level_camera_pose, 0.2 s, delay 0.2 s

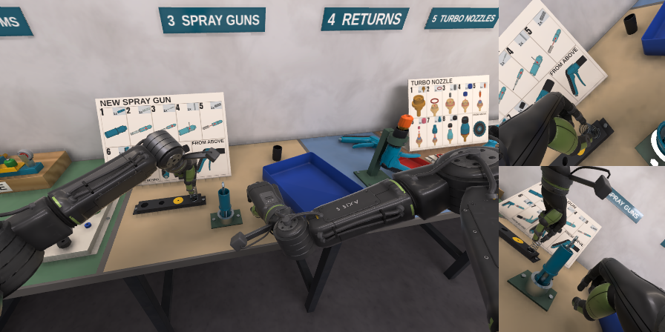R 7 444 436, -18 82 54, -27 -57 78, 4, tips 15 33 124, 16 60 125, 6 44 74, -10 40 66, -21 40 59. L -174 437 504, -1 100 0, 3 1 -100, 9, tips 15 -29 125, 15 -62 126, 7 -44 69, -10 -40 61, -21 -39 55. Base. Head -11 35. Camera 1283, 0 58 81, 100 0 0
R502611359482582554473443578004t500500500i500500500m500500500r500500500l500500500 L457609376499600500503501400009t500500500i500500500m500500500r500500500l500500500 B500500500 E500500

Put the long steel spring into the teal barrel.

Rt500501500i500501500m500500499l499500500 L457603375499600500503501400000t501490498i501509498m500500497r500499498l500499498
